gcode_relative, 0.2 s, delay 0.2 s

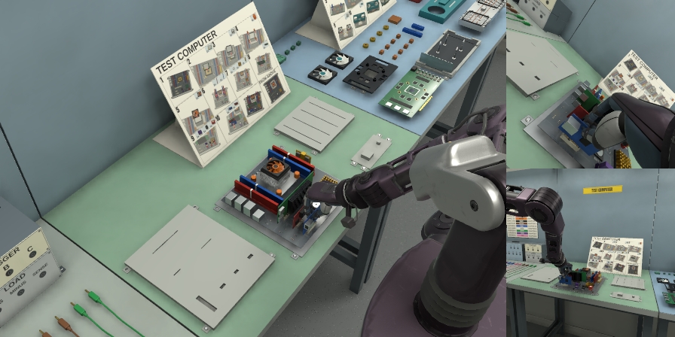R 408 -371 63, 17 1 -99, 99 3 17, 0, tips 13 35 103, 20 44 105, 5 43 105, -9 36 47, -19 36 43. Base. Camera 43 357 1043, 41 -56 -72, -80 -60 0

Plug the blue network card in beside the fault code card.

G91 G1 X0.0 Y0.0 Z0.0 A0.0 B0.0 C0.0 S2.1
M100 (thumb) -0.2 -5.2 -0.4
M100 (index) 0.2 3.6 -0.5
M100 (middle) -0.4 4.6 -1.3
